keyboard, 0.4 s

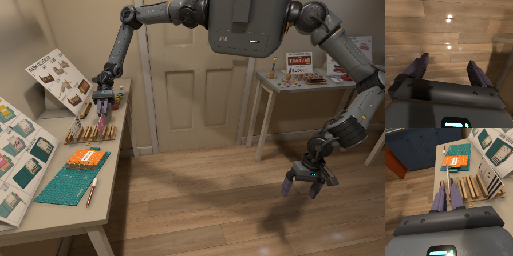R -419 492 864, 16 42 -89, -98 0 -18, 16. L 388 615 504, -11 99 -11, -99 -11 0, 94. Base. Camera 1361, 0 55 83, 100 -1 0

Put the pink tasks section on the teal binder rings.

R> f10
